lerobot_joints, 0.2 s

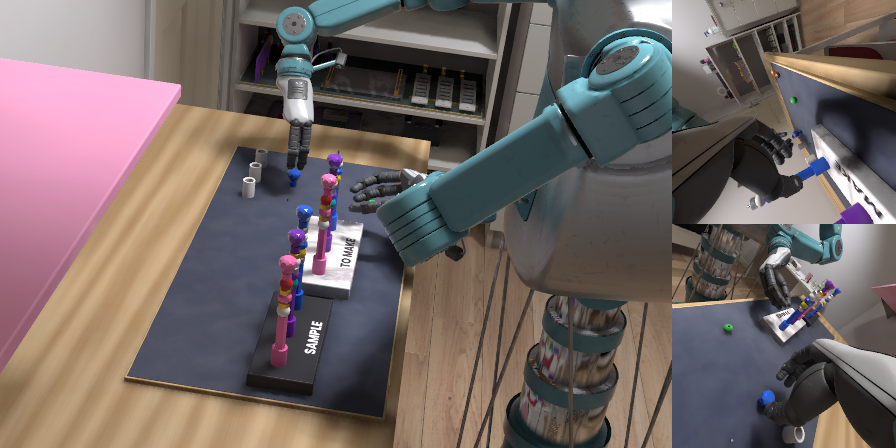R joints 77 41 -99 55 131 -67 -101, 504 -275 69, 0 0 -100, -17 99 0, 35, tips 15 22 124, 22 71 125, 4 72 126. L joints 55 7 -114 103 -33 -69 22, 377 -105 90, 93 0 -38, 0 100 0, 28, tips 15 -25 125, 21 -68 125, 4 -69 125. Torso joints 348. Base. Camera 305 1497 939, 6 -87 -49, -99 -12 10
{"right_j1.pos": 76.7, "right_j2.pos": 40.8, "right_j3.pos": -98.7, "right_j4.pos": 55.3, "right_j5.pos": 130.6, "right_j6.pos": -66.8, "right_j7.pos": -101.5, "right_grip.pos": 36, "right_thumb_x.pos": 14.8, "right_thumb_y.pos": 22.0, "right_thumb_z.pos": 124.5, "right_index_x.pos": 21.5, "right_index_y.pos": 71.3, "right_index_z.pos": 125.5, "right_middle_x.pos": 3.7, "right_middle_y.pos": 71.7, "right_middle_z.pos": 125.6, "left_j1.pos": 55.5, "left_j2.pos": 7.5, "left_j3.pos": -114.5, "left_j4.pos": 103.4, "left_j5.pos": -33.2, "left_j6.pos": -69.1, "left_j7.pos": 21.8, "left_grip.pos": 29, "left_thumb_x.pos": 15.2, "left_thumb_y.pos": -24.9, "left_thumb_z.pos": 124.6, "left_index_x.pos": 21.3, "left_index_y.pos": -67.8, "left_index_z.pos": 125.2, "left_middle_x.pos": 3.9, "left_middle_y.pos": -68.6, "left_middle_z.pos": 125.4, "t1.pos": 347.6, "forward.pos": 0.0, "left.pos": 0.0, "turn_left.pos": 0.0}

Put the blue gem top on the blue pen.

{"right_j1.pos": 75.1, "right_j2.pos": 39.2, "right_j3.pos": -98.0, "right_j4.pos": 52.2, "right_j5.pos": 130.7, "right_j6.pos": -66.9, "right_j7.pos": -103.2, "right_grip.pos": 36, "right_thumb_x.pos": 14.4, "right_thumb_y.pos": 21.3, "right_thumb_z.pos": 124.5, "right_index_x.pos": 21.5, "right_index_y.pos": 71.2, "right_index_z.pos": 125.5, "right_middle_x.pos": 3.7, "right_middle_y.pos": 71.7, "right_middle_z.pos": 125.6, "left_j1.pos": 55.9, "left_j2.pos": 7.7, "left_j3.pos": -113.9, "left_j4.pos": 101.7, "left_j5.pos": -33.1, "left_j6.pos": -67.1, "left_j7.pos": 22.6, "left_grip.pos": 30, "left_thumb_x.pos": 15.0, "left_thumb_y.pos": -24.5, "left_thumb_z.pos": 124.3, "left_index_x.pos": 20.9, "left_index_y.pos": -68.0, "left_index_z.pos": 125.2, "left_middle_x.pos": 3.9, "left_middle_y.pos": -68.3, "left_middle_z.pos": 125.1, "t1.pos": 347.5, "forward.pos": 0.0, "left.pos": 0.1, "turn_left.pos": 0.0}
